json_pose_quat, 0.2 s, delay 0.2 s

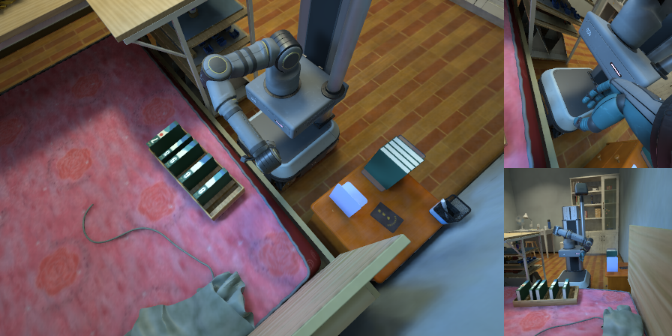R 297 171 266, 12 -12 -99, -84 -54 -3, 30, tips 13 18 104, 18 60 105, 3 61 105. Base. Camera 555 509 1135, -20 -35 -92, -77 64 -8
{"arm": {"position": [0.297, 0.171, 0.266], "rotation": [0.025, 0.873, -0.481, 0.080], "gripper": 0.030, "thumb": [0.013, 0.018, 0.104], "index": [0.018, 0.060, 0.105], "middle": [0.003, 0.061, 0.105]}, "base": [0.000, 0.000, 0.000]}

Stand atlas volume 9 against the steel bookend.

{"arm": {"position": [0.364, 0.069, 0.252], "rotation": [0.032, 0.916, -0.362, 0.169], "index": [0.018, 0.061, 0.105]}}
